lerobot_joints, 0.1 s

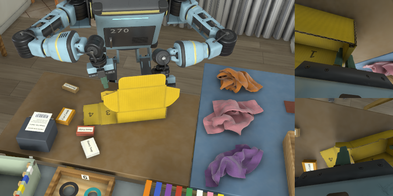R joints 116 43 -80 119 90 -89 75, 449 -135 93, 4 15 -99, -3 99 15, 0. L joints 113 33 -90 116 53 -87 86, 533 114 39, 48 2 -88, -4 100 0, 9. Torso joints 344. Camera 1501 -100 1033, -71 10 -70, 12 99 2
{"right_j1.pos": 116.3, "right_j2.pos": 42.6, "right_j3.pos": -79.8, "right_j4.pos": 119.4, "right_j5.pos": 89.7, "right_j6.pos": -88.7, "right_j7.pos": 74.8, "right_grip.pos": 0, "left_j1.pos": 112.8, "left_j2.pos": 33.5, "left_j3.pos": -90.0, "left_j4.pos": 116.3, "left_j5.pos": 52.7, "left_j6.pos": -86.7, "left_j7.pos": 86.3, "left_grip.pos": 8, "t1.pos": 344.3}

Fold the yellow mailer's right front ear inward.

{"right_j1.pos": 112.2, "right_j2.pos": 43.1, "right_j3.pos": -82.0, "right_j4.pos": 121.7, "right_j5.pos": 84.7, "right_j6.pos": -85.9, "right_j7.pos": 75.8, "right_grip.pos": 0, "left_j1.pos": 112.8, "left_j2.pos": 33.5, "left_j3.pos": -90.0, "left_j4.pos": 116.2, "left_j5.pos": 52.7, "left_j6.pos": -86.7, "left_j7.pos": 86.3, "left_grip.pos": 7, "t1.pos": 344.2}
